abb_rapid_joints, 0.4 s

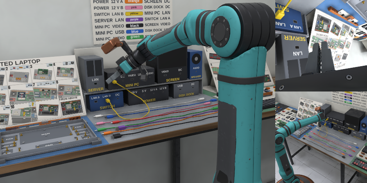R joints 5 -4 107 54 57 -81, 712 89 168, 48 63 -61, -80 60 -1, 4. Camera -426 499 415, 88 -42 -24, -44 -90 -4
MoveAbsJ [5.4,-4.4,107.4,53.6,56.8,-81.5], vmax, fine, tool0;
g_MoveTo 3.6;

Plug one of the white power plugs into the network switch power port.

MoveAbsJ [4.4,1.8,101.7,53.5,70.3,-92.4], vmax, fine, tool0;
g_MoveTo 6.8;
